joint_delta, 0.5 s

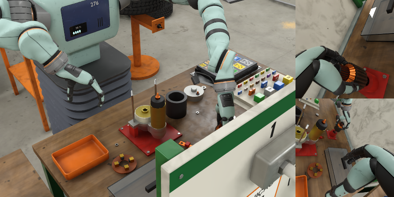R joints 121 89 -112 123 112 -45 25, 447 -218 253, 0 0 -100, 76 65 0, 74, tips 12 -4 105, 18 82 106, 3 82 105. L joints 96 36 -104 59 113 -38 23, 669 97 113, 0 2 -100, -87 49 1, 42, tips 13 -12 105, 18 -66 105, 3 -67 106. Torso joints 280. Base. Camera 1133 -520 795, -64 48 -60, 62 79 -3

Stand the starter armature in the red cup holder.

R500501500502499500501501i500500500m500500500 L481483491484485521497485t503464489i499523495m501513497 B500500500
